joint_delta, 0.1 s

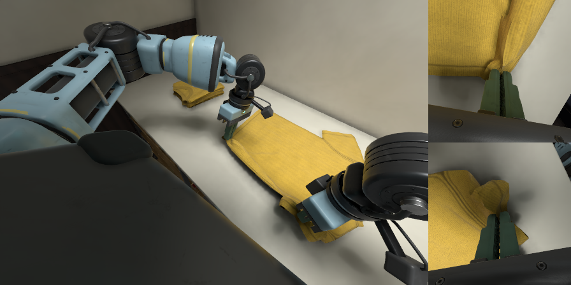R joints 150 25 -114 125 -74 66 32, 377 -79 69, -4 2 -100, -86 52 5, 4. L joints 129 39 -100 100 -76 91 -39, 483 200 43, -25 3 -97, -96 13 25, 3. Torso joints 310. Base. Head 38 53. Camera 202 45 422, 48 37 -80, 61 -79 0

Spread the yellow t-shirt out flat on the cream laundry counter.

R497503503490510506481498 L500500500500500500500498 B500500500
